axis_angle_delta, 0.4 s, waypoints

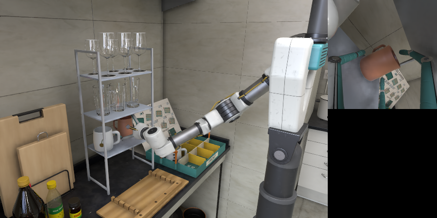R 780 14 262, 96 -26 -13, -16 -85 49, 118, tips 0 -66 199, 57 32 199, -56 32 199. Base. Camera -143 823 746, 60 -74 -31, -77 -63 1

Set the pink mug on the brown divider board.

position: 2.7 -0.7 0.0; rotation: 0.13 0.15 0.98 0.2; gripper: 11.9; thumb: 0.0 0.0 0.0; index: 0.0 0.0 0.0; middle: 0.0 0.0 0.0
base: 0.0 0.0 0.0
